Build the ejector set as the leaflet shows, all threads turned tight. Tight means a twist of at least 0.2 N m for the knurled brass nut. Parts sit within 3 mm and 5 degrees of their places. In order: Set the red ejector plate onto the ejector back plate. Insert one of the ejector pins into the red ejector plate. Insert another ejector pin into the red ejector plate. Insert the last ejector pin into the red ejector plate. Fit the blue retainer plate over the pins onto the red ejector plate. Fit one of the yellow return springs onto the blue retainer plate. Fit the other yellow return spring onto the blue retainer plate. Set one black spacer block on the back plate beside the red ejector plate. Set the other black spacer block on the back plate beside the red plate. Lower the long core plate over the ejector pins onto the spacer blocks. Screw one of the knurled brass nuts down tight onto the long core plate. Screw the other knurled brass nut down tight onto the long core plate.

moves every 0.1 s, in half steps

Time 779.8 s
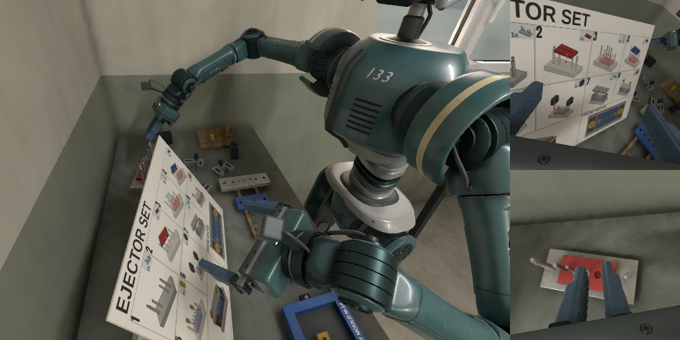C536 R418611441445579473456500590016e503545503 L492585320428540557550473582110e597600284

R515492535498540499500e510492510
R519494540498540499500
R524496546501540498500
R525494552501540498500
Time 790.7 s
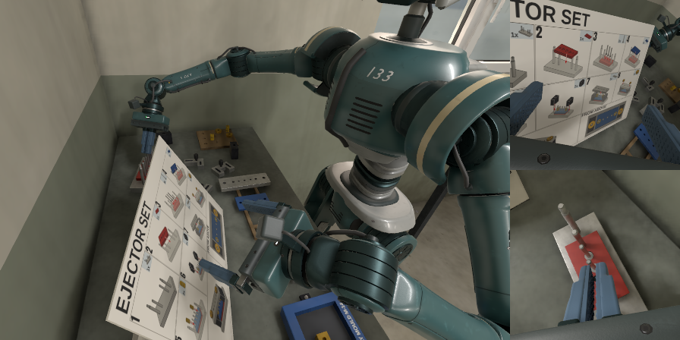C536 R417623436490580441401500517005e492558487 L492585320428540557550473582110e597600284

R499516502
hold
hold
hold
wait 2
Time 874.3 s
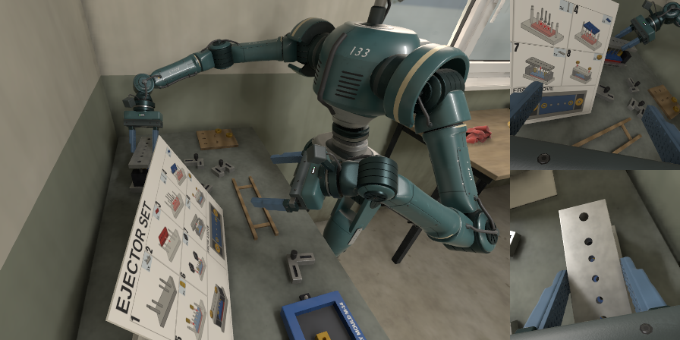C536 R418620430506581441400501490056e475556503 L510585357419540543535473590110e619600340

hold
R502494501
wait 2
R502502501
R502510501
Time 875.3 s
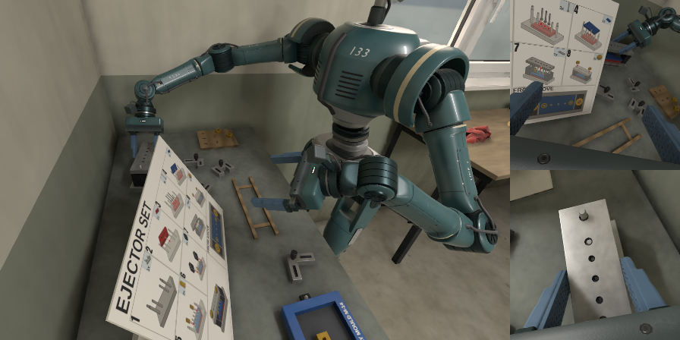C536 R418625430506581441400501490056e475559502 L510585357419540543535473590110e619600340

hold
hold
hold
hold
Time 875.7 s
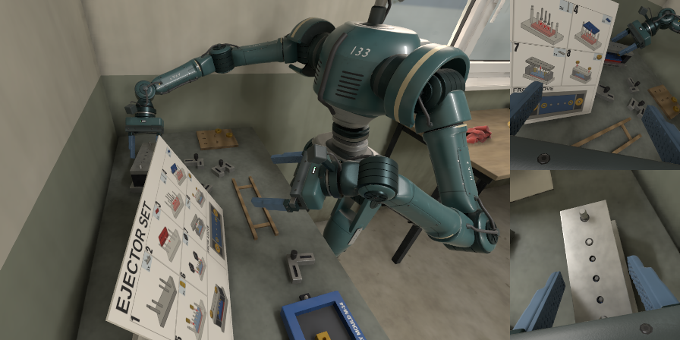C536 R418625430506580440400501490070e475560502 L510585357419540543535473590110e619600340

hold
R500502500
hold
hold
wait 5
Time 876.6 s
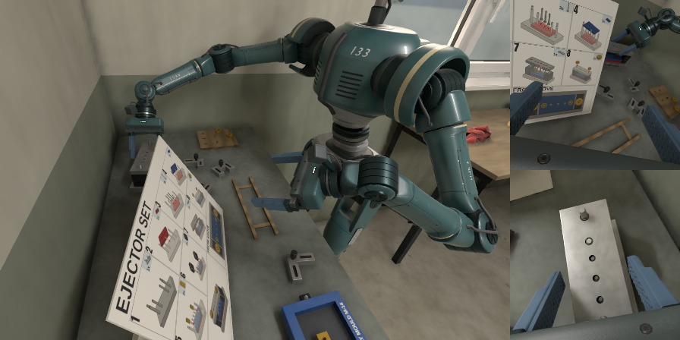C536 R418625430506580440400501490070e475560501 L510585357419540543535473590110e619600340

R500480500
R499458502502498501500
R501444508506490502500
R506446519510482502497
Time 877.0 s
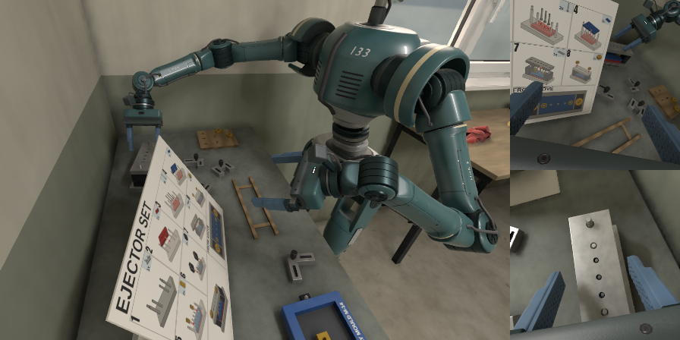C536 R418618431508581442401500488070e475556503 L510585357419540543535473590110e619600340

R509460536513474502500
R512476552517468504496
R517490566518466505500
R520496570518466505500
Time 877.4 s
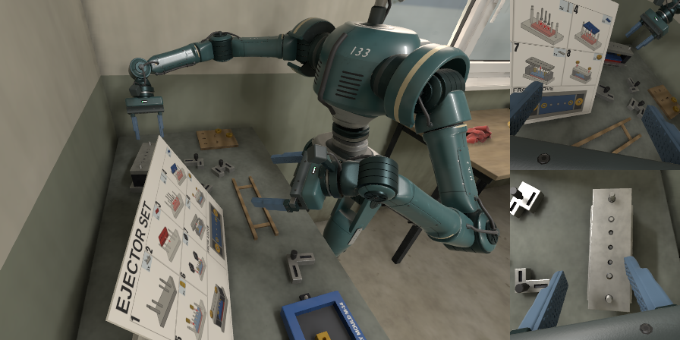C536 R422612443517588456407500464063e474550506 L510585357419540543535473590110e619600340

R517498563514472505500
R513498548509480504500
R508500527506488502500
hold
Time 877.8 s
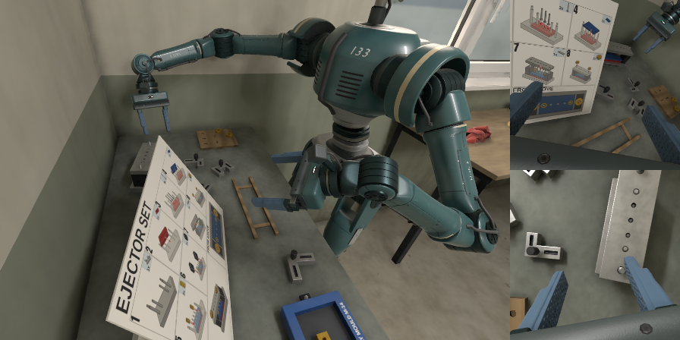C536 R424612451520591464412500452063e475549511 L510585357419540543535473590110e619600340

hold
hold
hold
B500502497
B500507492
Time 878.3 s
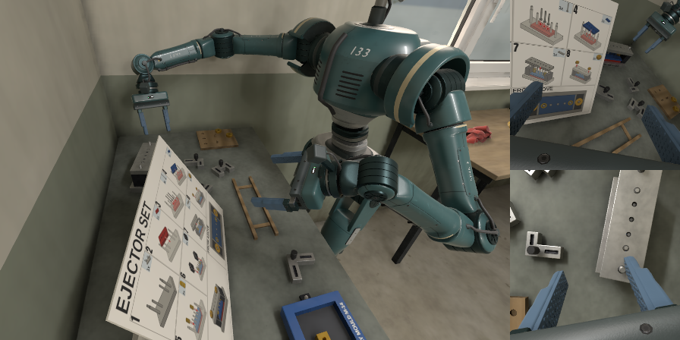C536 R424612451520591464412500452063e475549511 L510585357419540544535473590110e619600340

B500514486
B500520481
B501525476
B501529471
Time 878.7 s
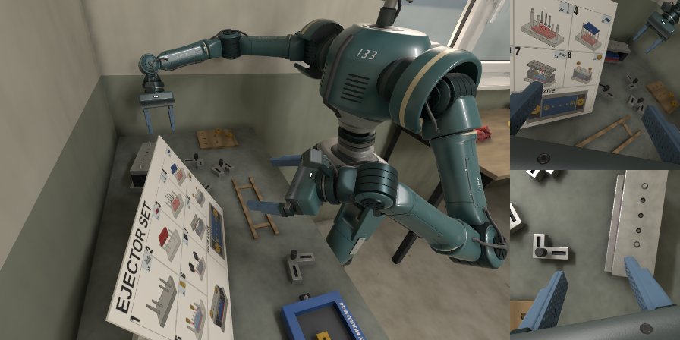C536 R428612453518591463409500458063e482549509 L508585354422540549541473587110e617600332

B501532467
B501534465
B501536464
R500500500 B501537463
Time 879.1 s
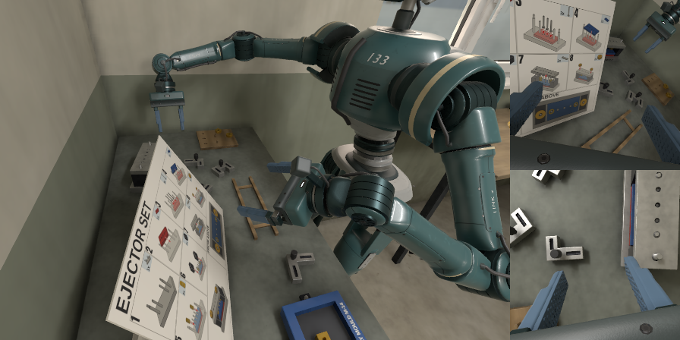C536 R436612456514591461405500467063e495549507 L505585349428540556549473583110e611600316

B501537462
B501536463
B501534466
B501531469
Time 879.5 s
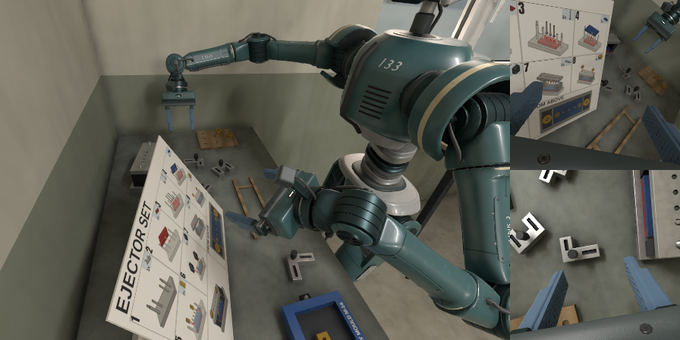C536 R443612458510591460403500476063e508549502 L501585345433540563557473578110e603600300

B501527472
B501523477
B500518482
B500512487
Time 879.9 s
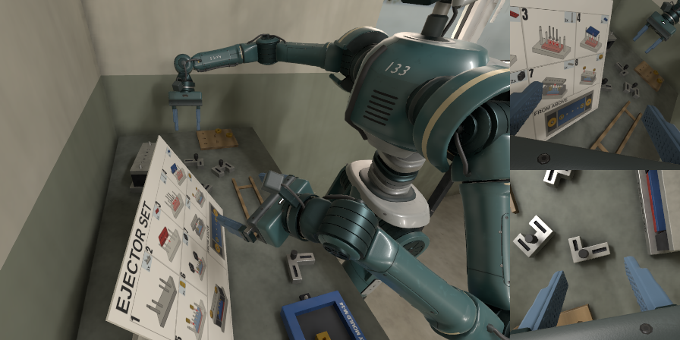C536 R448612459507591459401500483063e516549499 L498585342438540568562473573110e597600290

B500506493
hold
hold
hold
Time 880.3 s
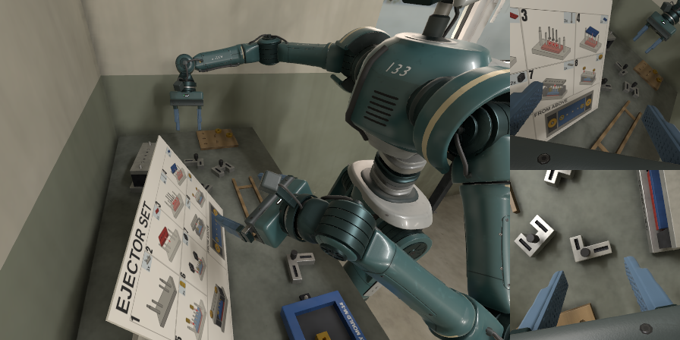C536 R449612460507591459401500485063e518549498 L498585342439540568563473573110e596600289

hold
R515504518504492501500
R531508539510482502500
R547510562514474505500
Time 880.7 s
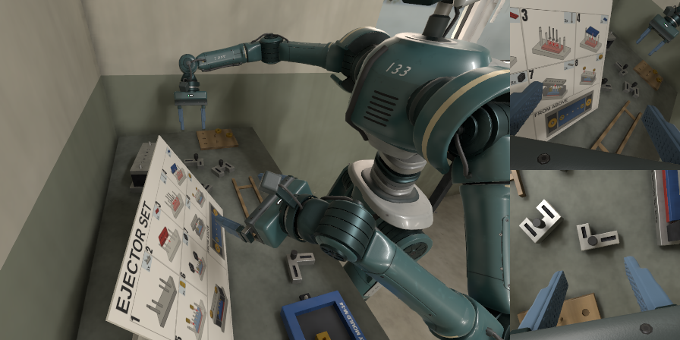C536 R453613465509593464403500476063e519548501 L498585342439540568563473573110e596600289

R558512574515468506500
R564514586518464505500
R566516590518464505500
R565518592516466509500
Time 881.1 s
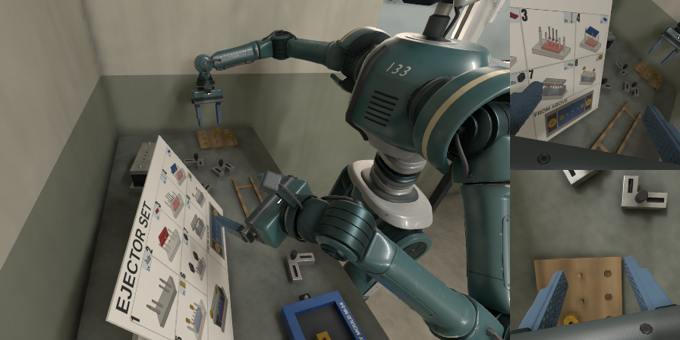C536 R467616483511597479412500453063e530546512 L498585342439540568563473573110e596600289

R565522592516466509500
R561526584516466511500
R552532575516464511500
R544538563514464512500
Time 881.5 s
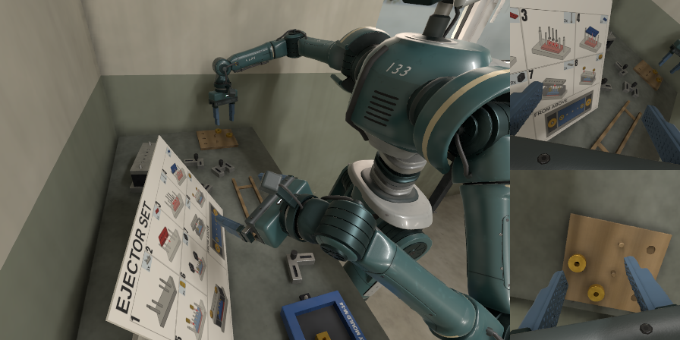C536 R479622500506600493427500432063e544546523 L498585342439540568563473573110e596600289

R534542548512468511500
R521548529509478509500
R508550513505488506500
R502534504
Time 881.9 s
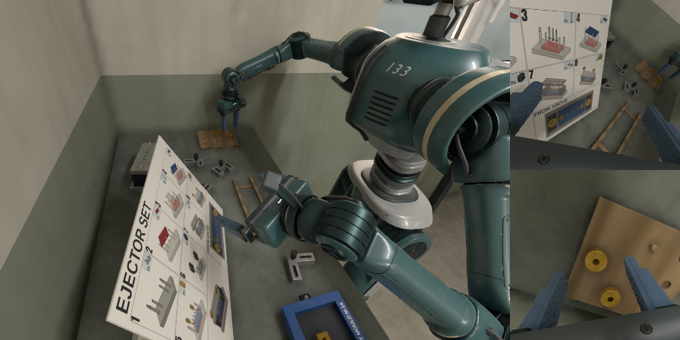C536 R483631506501600499437500422063e549547525 L498585342439540568563473573110e596600289

hold
R500500500
R500500500
R498502499500500500485
R497514500
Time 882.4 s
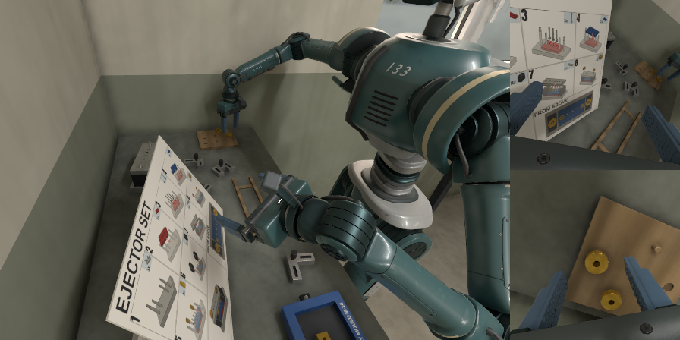C536 R483633506501600499437500422063e549548525 L498585342439540568563473573110e596600289

R496526499500500500482
R497530500
R498526499500500500496
R500524500e487500494
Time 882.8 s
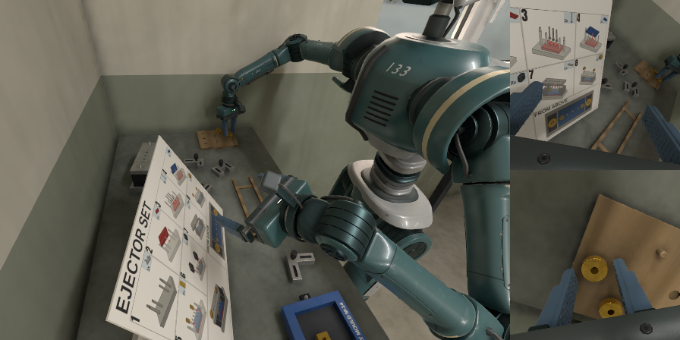C536 R483638506501600499437500422040e547550524 L498585342439540568563473573110e596600289

R500520500
R500512500
hold
hold
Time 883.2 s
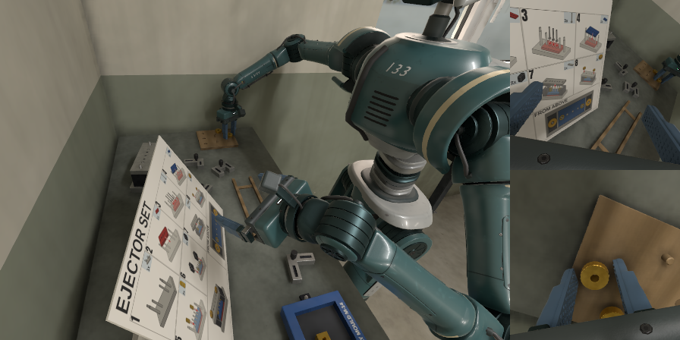C536 R483641506501600499437500422040e545550523 L498585342439540568563473573110e596600289

R500498500500500500460
hold
hold
hold
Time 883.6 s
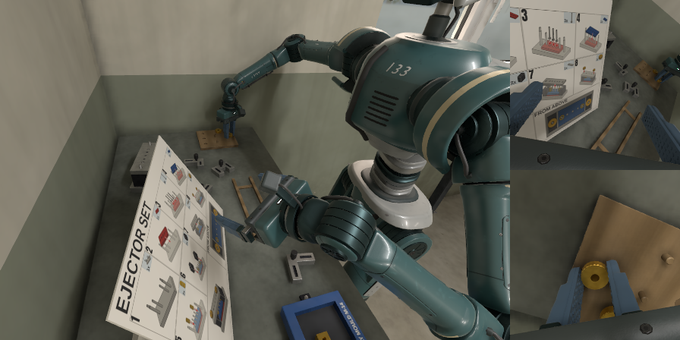C536 R483641506501600499437500422027e546550523 L498585342439540568563473573110e596600289

hold
hold
R500488500
R498474499
R490454493
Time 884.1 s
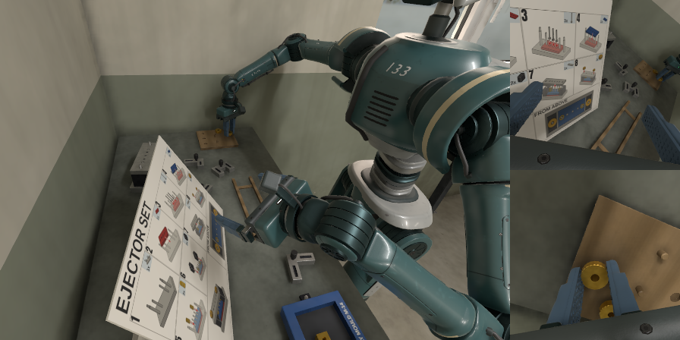C536 R483637505501600499437500422026e546549524 L498585342439540568563473573110e596600289

R476442486
R453444472500498500500
R437454461500496500500
R426462453500496500500
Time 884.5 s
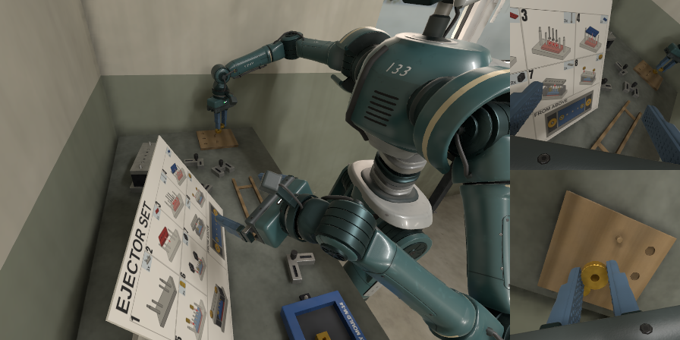C536 R472626499501600499439500421026e541547521 L498585342439540568563473573110e596600289

R424464452
R422466451499496502500
R424468452499496502500
R423468453499496502500
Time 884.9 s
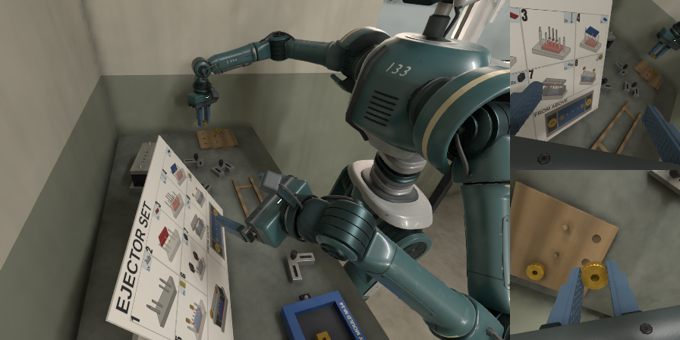C536 R456620489501600498441499420026e528547510 L498585342439540568563473573110e596600289

R428468457500496500500
R440474463502496501500
R458480473502496501500
R479490488
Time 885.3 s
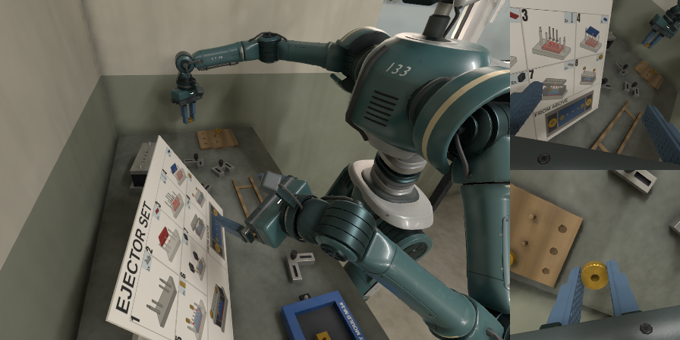C536 R445615482501600498443499418026e517547498 L498585342439540568563473573110e596600289

R493496495
hold
hold
B501500501
B508501511
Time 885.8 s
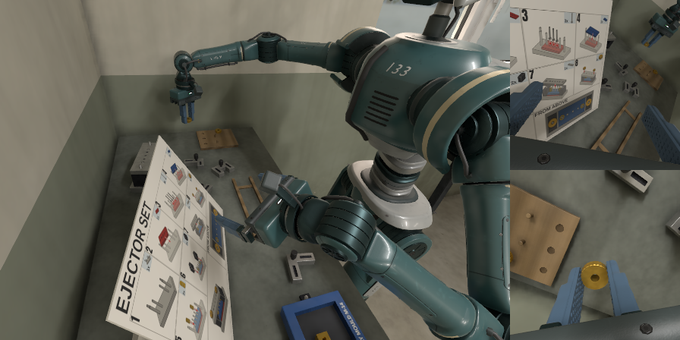C536 R444614481500600498443499418026e516547497 L498585342439540568563473573110e596600289

B519503528
B530505545
B536506552
B534505548
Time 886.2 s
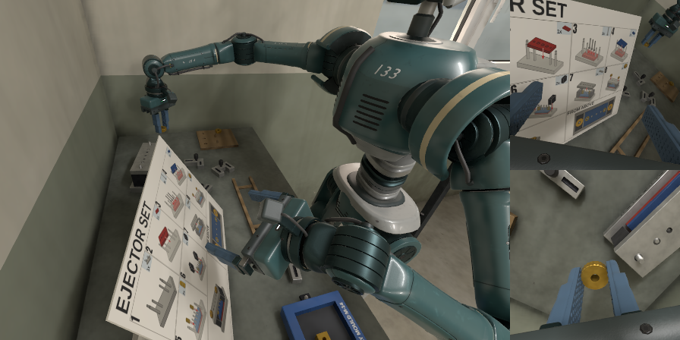C536 R423615456501600498454499411026e496547484 L494585325430540560553473580110e597600286

B524504534
B510502515
hold
hold
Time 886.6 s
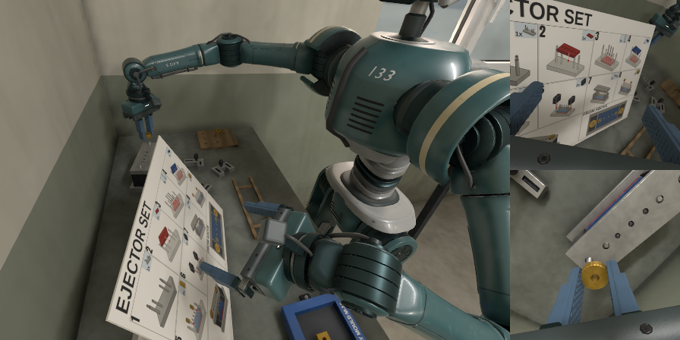C536 R416614448501600498458499409026e484547475 L493585319428540557550473582110e598600284

hold
hold
hold
hold
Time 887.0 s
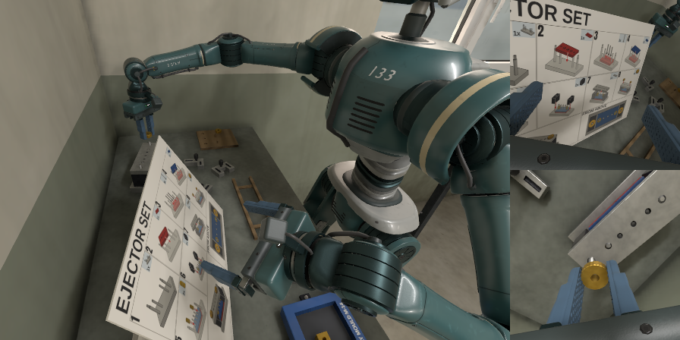C536 R417615448501600498458499409026e485547475 L493585319428540557550473582110e598600284

hold
hold
R499514504
R499526509
R499522509
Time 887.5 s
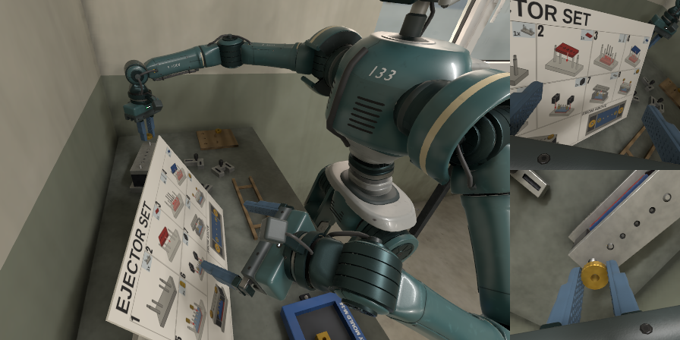C536 R416616449501600498458499409026e485548475 L493585319428540557550473582110e598600284

hold
hold
hold
R502500501
R504500501
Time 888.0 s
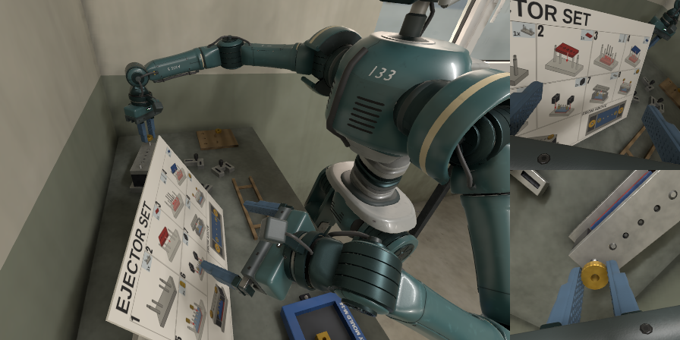C536 R416618449501600498458499409026e485548475 L493585319428540557550473582110e598600284

R503506500502500501500
R500512500
R500516500
R500512500
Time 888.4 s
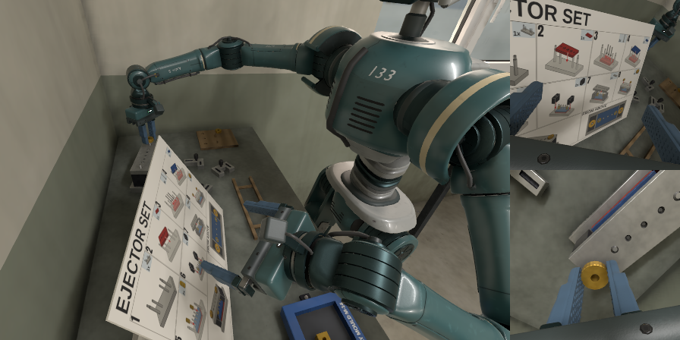C536 R417620449500600499458499409026e485549475 L493585319428540557550473582110e598600284

R500508500
hold
hold
hold
